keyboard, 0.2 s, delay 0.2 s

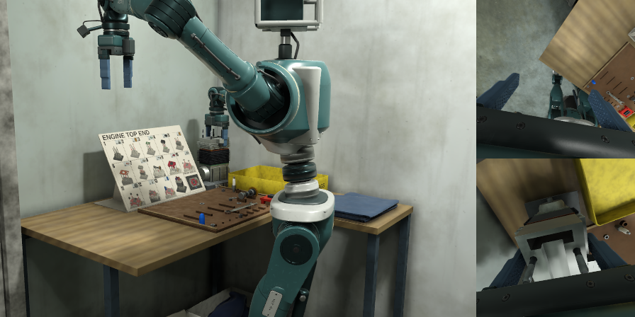R -89 322 2180, 0 100 0, 69 0 -72, 92. L -312 47 1326, 0 100 0, 24 0 97, 110. Base. Camera 1330, 0 18 98, 100 -2 0

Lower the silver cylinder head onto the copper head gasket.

R> f5 w1 x10
